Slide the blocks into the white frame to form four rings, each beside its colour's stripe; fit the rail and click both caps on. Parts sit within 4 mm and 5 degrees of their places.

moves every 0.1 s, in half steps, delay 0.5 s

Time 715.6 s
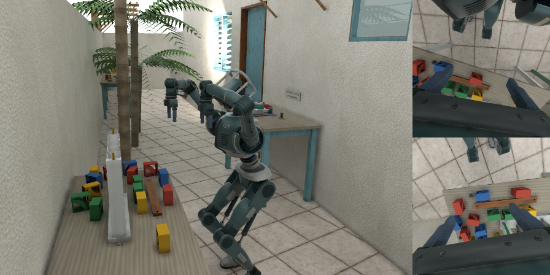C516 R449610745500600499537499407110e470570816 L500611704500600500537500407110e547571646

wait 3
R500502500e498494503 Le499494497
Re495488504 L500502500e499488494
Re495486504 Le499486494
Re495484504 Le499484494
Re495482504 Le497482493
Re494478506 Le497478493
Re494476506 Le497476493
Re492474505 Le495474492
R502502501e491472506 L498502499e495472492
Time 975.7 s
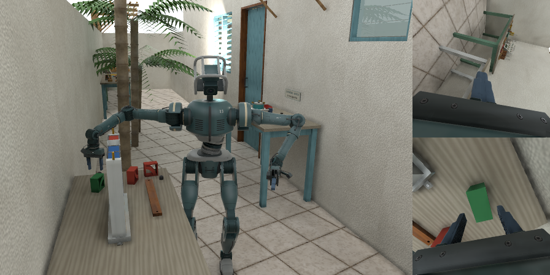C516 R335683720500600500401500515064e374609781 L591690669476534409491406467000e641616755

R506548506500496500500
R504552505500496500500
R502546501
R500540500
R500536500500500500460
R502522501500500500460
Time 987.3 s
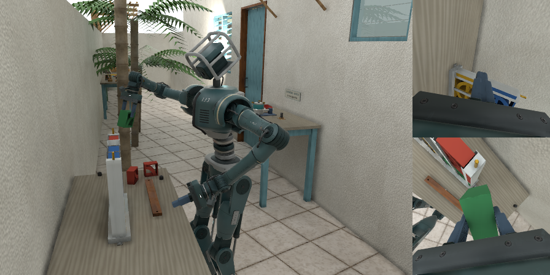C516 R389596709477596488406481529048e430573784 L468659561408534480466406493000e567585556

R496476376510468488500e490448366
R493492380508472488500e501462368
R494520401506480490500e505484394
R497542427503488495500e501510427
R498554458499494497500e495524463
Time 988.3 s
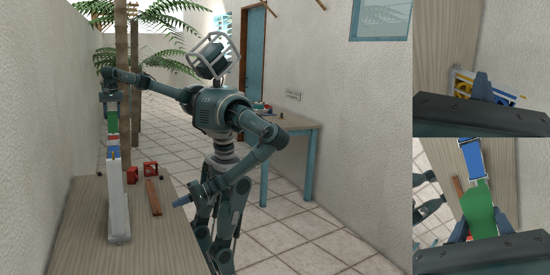C516 R387590649500600500404500473048e411552718 L468659560408534480466406493000e567585556

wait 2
R502496501
R502496504
hold
R500496500
hold
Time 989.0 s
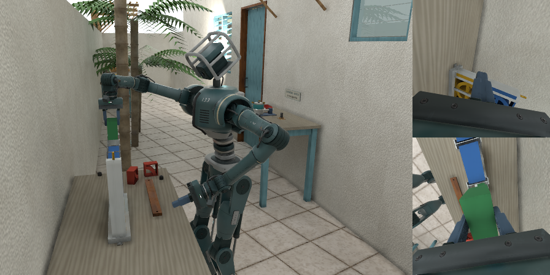C516 R386595648500600500404500473048e411554718 L468659561408534480466406493000e567585556

hold
R499516497 L487496525
R498534496501500498500 L472490551
R498538499 L459486569
R500530500 L451486580
R500528500 L451484588
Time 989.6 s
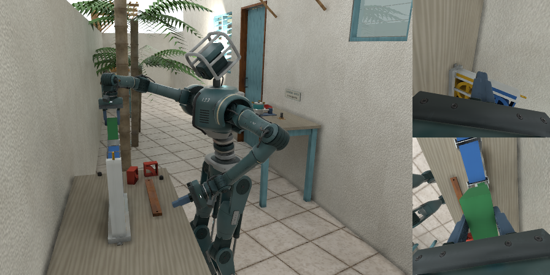C516 R386595648500600500404500473048e411554718 L468659561408534480466406493000e567585556

R502530501 L451482588499498502500
R502540501 L450484587
R500554500 L449484588e433574512
R500570500 L450484587499500502500e423570517
R502580501 L450482587499498502500
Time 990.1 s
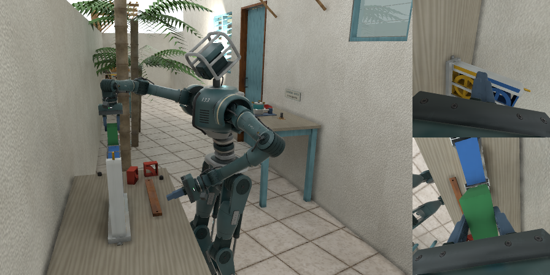C516 R386603648500600501404501473048e409559718 L458656577408534480466406493000e560596555

R502578501 L450484587
R502568501 L450484587501498503500
R502552501 L449484584
R503532499 L450484587e412550560
R500514500 L450482587499500502500e412542565
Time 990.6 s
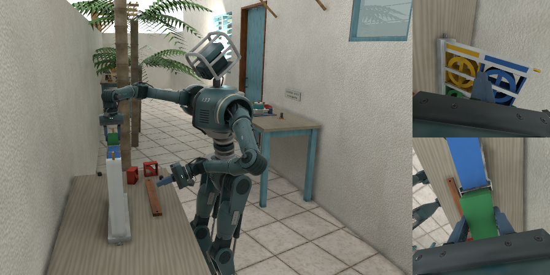C516 R386619648500600501404501473048e407567719 L444651601408533478468406493000e541617559

L448482586499498502500e416536572
L447486583e420530577
L443486582e425520578
L440488580499498502500e429512578
L436490575
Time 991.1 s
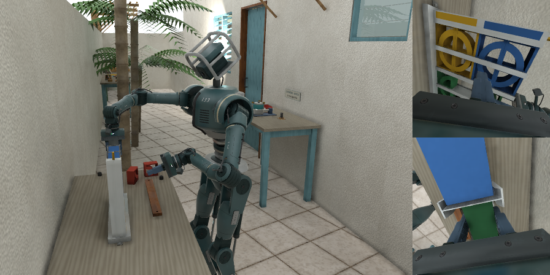C516 R386635648500600501404500473048e407573719 L430647625408532477469405492000e517633575

L429496567
L424500553502500501500
L433504531
L449508510
L472506499
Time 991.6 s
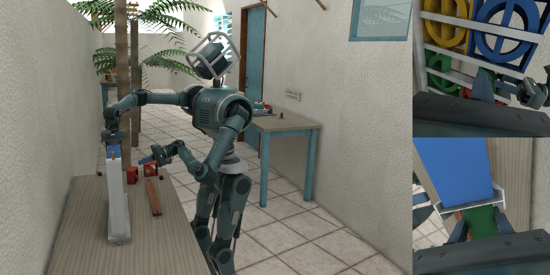C516 R386635648500600501404500473048e407573719 L414643647409531474470405492000e496638597

hold
hold
hold
hold
hold
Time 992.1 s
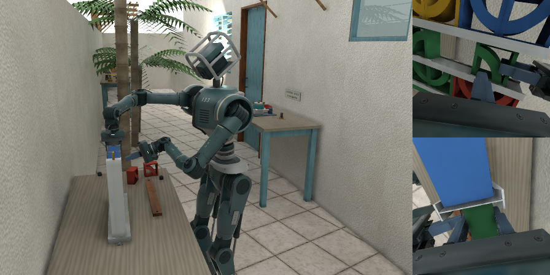C516 R386635648500600501404500473048e407573719 L397644657409531474470405492000e487635608

L502502501
hold
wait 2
L484504495
L466510490
L460510489
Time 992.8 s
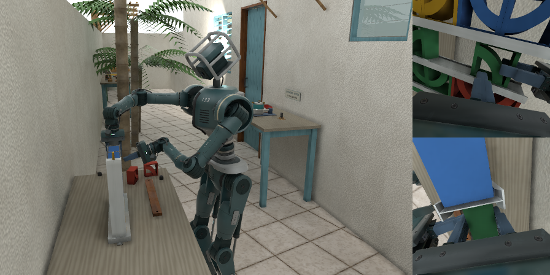C516 R386635648500600501404501473048e407573719 L396645657408531474470405492000e487636608

L466504490e483486501
L482500495
hold
L500500500
hold
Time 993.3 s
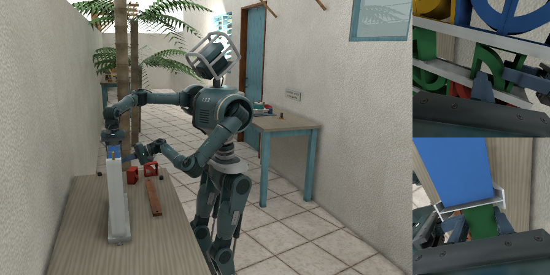C516 R386635648500600501404500473048e407573719 L392646655408531474470405492000e486635609

R500500500500500500516
hold
hold
R503500499
R503496499 L501498498
R502476501 L501518498
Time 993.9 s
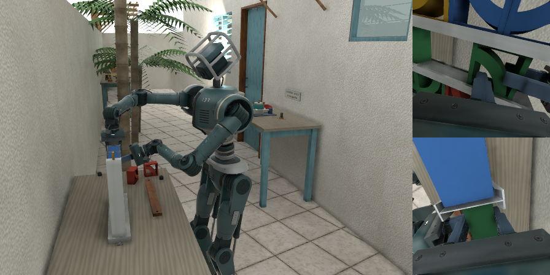C516 R386635648500600501404500473051e407573719 L388647654408531474470405492000e484633609

R500450500 L501542498
R498418499 L501564498
R499396502e507446500 L498574499
R500392512501502498500 L500580500
R499400528 L501580498
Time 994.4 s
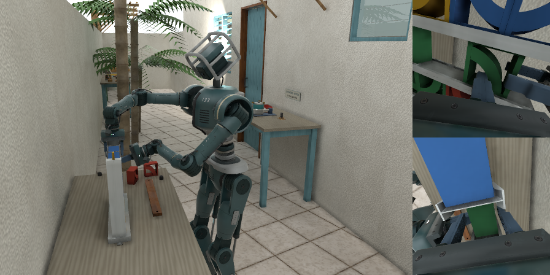C516 R386633648500600501404501473064e407572719 L388648655408531474470405492000e485633609

R497420557500502500500 L501572498
R496442585500504500500 L498556499
R496466607500508500500 L500542500
R496488618500510500500 L500530500
R497514621500510500500 L500524500e495498508
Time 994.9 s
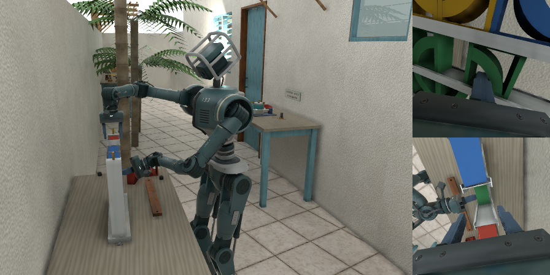C516 R386606651501600501403501474064e409560721 L388669654408531474470405492000e488638614

R497534617500508500500 L503520499
R497554609501508498500 L518508505
R498568600501510498500e534532588 L538494507
R498580593502510501500 L554486494
R499588584502510501500 L564482474
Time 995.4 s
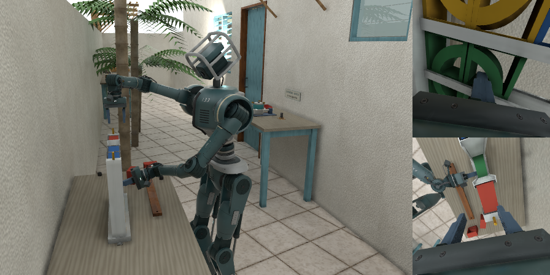C516 R385599680500600500402500481064e411559749 L388680654408530474471405492000e489639618

R500594578501510498500 L570480445
R499598573500508500500 L575478420500502500500e562498399
R498602570500508500500 L576478403501502498500e567486391
R498602567500510500500 L575480401e571476396
R499602566500510500500 L573480400500502500500e574468402
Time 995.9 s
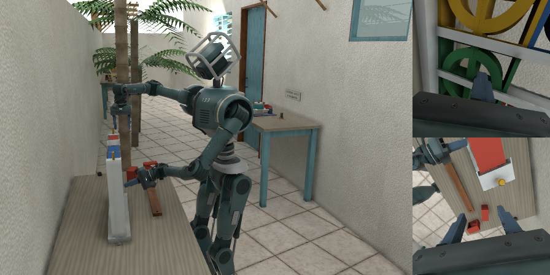C516 R384619707500600500401500490064e420569772 L399678653408531474470405492000e495642610

R499602566500510500500 L572480399e578458407
R499604566499510502500 L572480399500502500500
R499604566499508502500 L570480400499502497500
R499600566500506500500 L570480400
R498594563500506500500 L570480400500502500500
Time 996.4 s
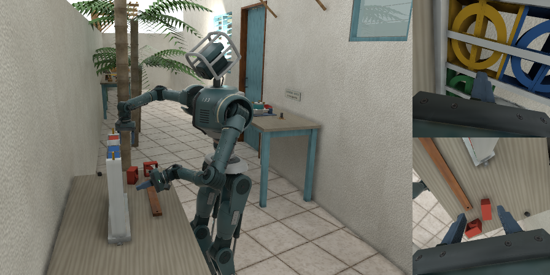C516 R383647727501600500400501499064e429578784 L420672628408532476469405492000e515638582

R499576549 L572480399e587414449
R500552533 L573480400500502500500e583406458
R499526516 L573480400501502498500
L572480399
L569480402
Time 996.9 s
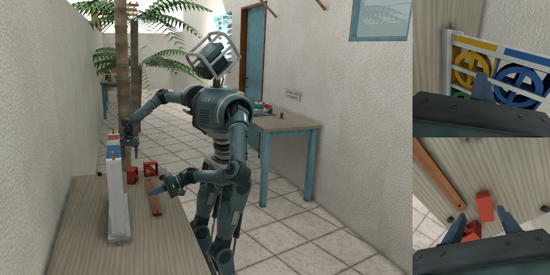C516 R382676745501600500400501506064e432583786 L440667600408533478468406493000e539621562

L566482407
L553484424500500500500
L538490448
L519496474
hold
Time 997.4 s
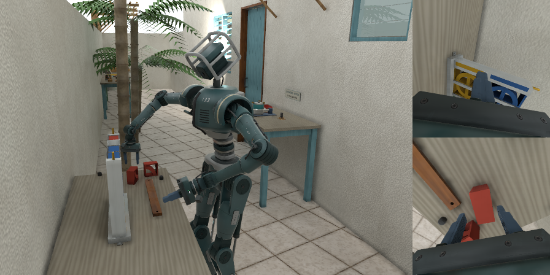C516 R382683749500600500400500507064e432585786 L460661573408534480467406493000e561595555

hold
L500500500
hold
hold
hold
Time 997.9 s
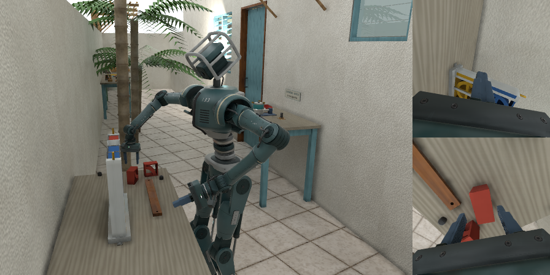C516 R382683749500600500400500507064e432585786 L469659561408534481467406493000e568584556

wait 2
R498526499500502500500
R496552500
R496556502
R499546502e482514479
R502540501e484512480
R500534500502500501460
R502522501500502500460
R500506500500500500460
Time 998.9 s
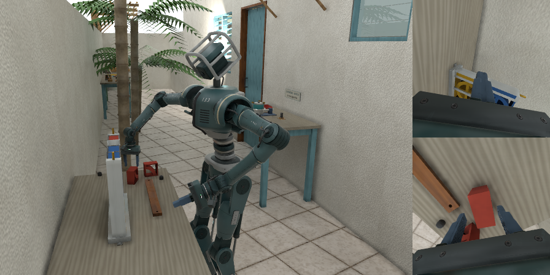C516 R381690749500600500400500507064e429588782 L469659561408534480467406493000e568584556

R500500500500500500460
R500498500500500500460
R500498500500500500490
R500498500500500500490
R500498500500500500490
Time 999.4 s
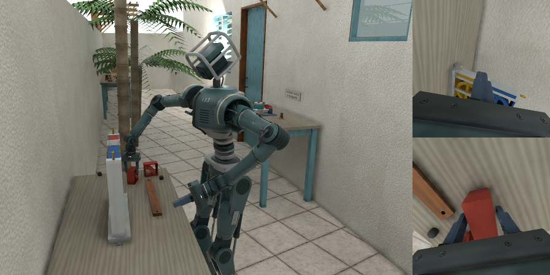C516 R381699749500600500400500508050e426591778 L469659561408534480467406493000e568584556

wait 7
R500496500
hold
hold
R500472500
R500442500
R498410499
R498386499
R498372499
R498370499
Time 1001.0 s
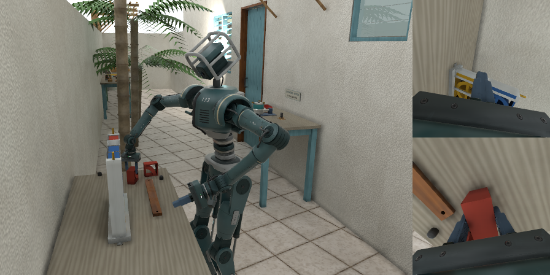C516 R381697749500600500400500508048e427590779 L469659561408534480467406493000e568584556

R499370497500498500500
R500370496500496500500
R498368492500494500500
R498370485500492500500
R500372474500490500500
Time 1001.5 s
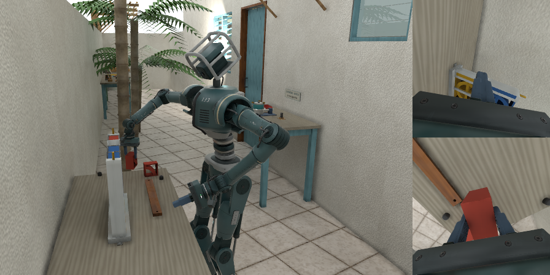C516 R381666749500600500400500508048e437581790 L469659561408534480467406493000e568584556

R501374465502490501500
R501380451500490500500
R500386436500490500500e458468466 Le502500501
R501396420500490500500
R501406408500490500500
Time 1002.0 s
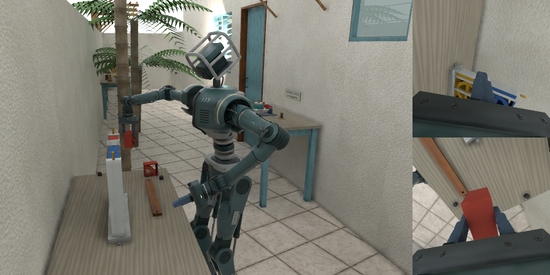C516 R382631746500600500400500502048e441577793 L469659561408534480467406493000e568584556

R504422396500490500500
R504432389499490502500
R505440384499492502500
R507446381500492500500e459444412
R506454378500490500500e467438406
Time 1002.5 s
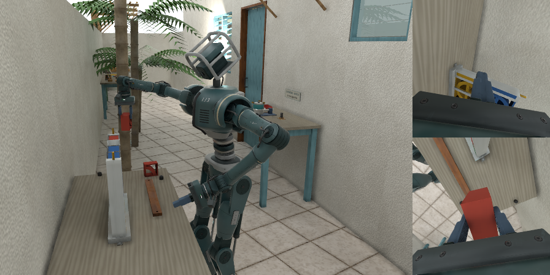C516 R383601728500600500400500492048e429569782 L469659561408534480467406493000e568584556

R504462377500490500500e478436403
R506472376500490500500e483448397
R505480373499490502500e486466392
R505494373499492502500e489482387
R506506376499492502500e494492387
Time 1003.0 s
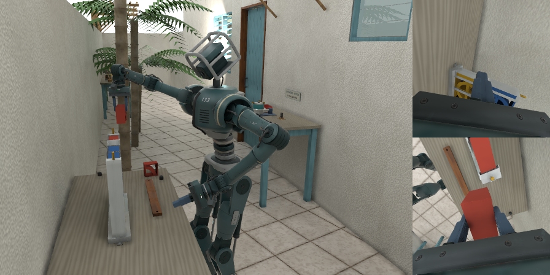C516 R384586695500600500401500483048e416556759 L469659561408534480467406493000e568584556

R504526389500494500500e498506399
R504544408500496500500e499516419
R503554443
R500550474499498502500
R499530494
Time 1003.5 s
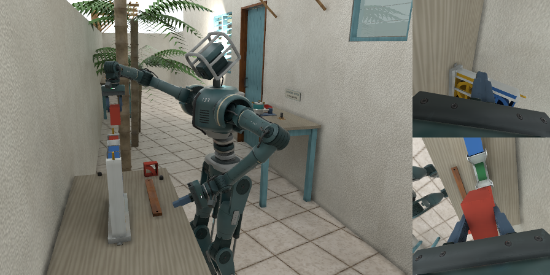C516 R386582664500600500403500476048e413547734 L469659561408534480467406493000e568584556

hold
hold
hold
R499516502
R498536503500502500500
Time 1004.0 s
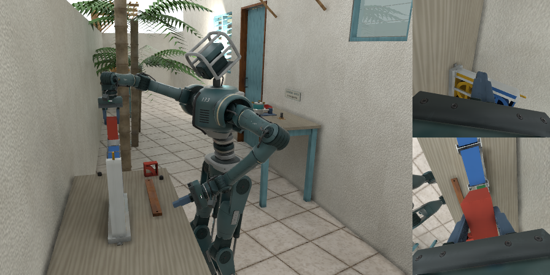C516 R387594646500600500404500473048e412552716 L469659561408534480467406493000e568584556

R498540503501502498500
R499532502
R503530499
R503534499
R502548501
R501562503
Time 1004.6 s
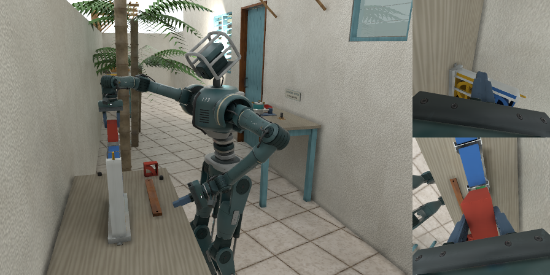C516 R386600646500600500404500473048e410555717 L469659561408534480467406493000e568584556

R502576501
R502584501500502500500
R502588501
R500586500e497536498
R502580501e498534496
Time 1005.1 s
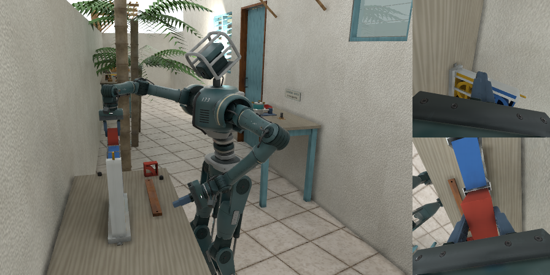C516 R386612646500600500404500473048e409561718 L469659561408534480467406493000e568584556

R502570501e499530494
R502552501
R502538501498500499516
R502520501
hold
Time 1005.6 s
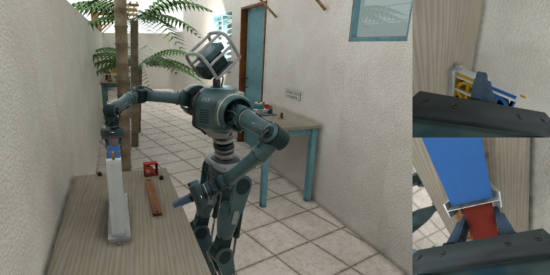C516 R386636646500600500403500474048e407572718 L469659561408534480467406493000e568584556

hold
hold
hold
hold
hold
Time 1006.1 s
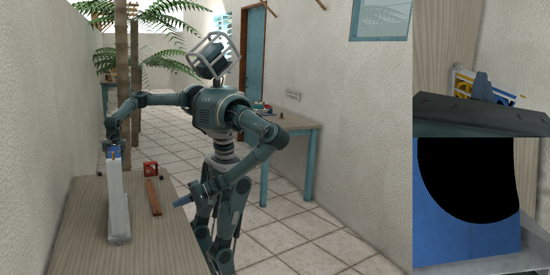C516 R386647646500600499403500474064e407576717 L469659561408534480467406493000e568584556

hold
R500502500
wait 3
R501476498
R500448500
R498416499
R498396499
R498384499
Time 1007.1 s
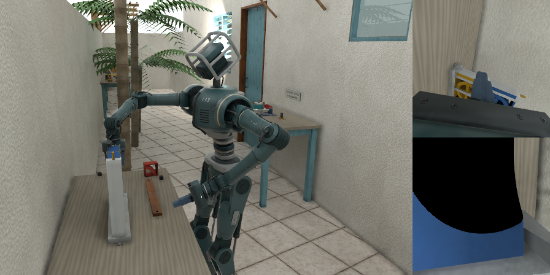C516 R386648647500600499403500474064e407576717 L469659561408534480467406493000e568584556

R501386503503500499500
R502406515
R505430534500502500500
R508454569500508500500
R515470600500516500500e507478601
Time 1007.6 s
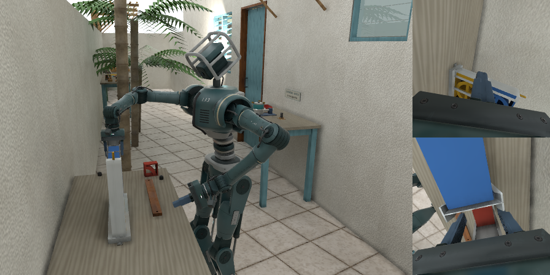C516 R386627646500600499403500474064e408565719 L469659561408534480467406493000e568584556

R519486616500524500500
R519500623500532500500
R519518623501538498500
R519532619501540498500
R519546616501540498500
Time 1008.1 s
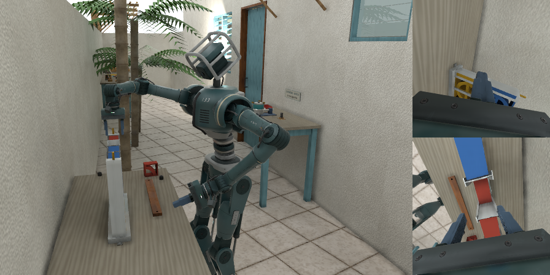C516 R388607658500600500402500478064e409557733 L469659561408534480467406493000e568584556

R519556612501538498500
R518564606502538501500
R517568603502540501500
R517574601501540498500
R515578595501538498500
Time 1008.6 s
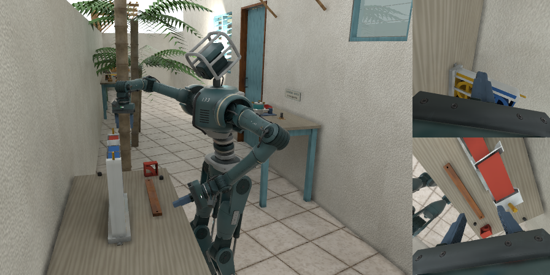C516 R393610691500600499401500511064e417562765 L469659561408534480467406493000e568584556

R515580592500538500500
R515582592500540500500
R515582592502540501500
R515582592502538501500
R515580592500538500500e566518527
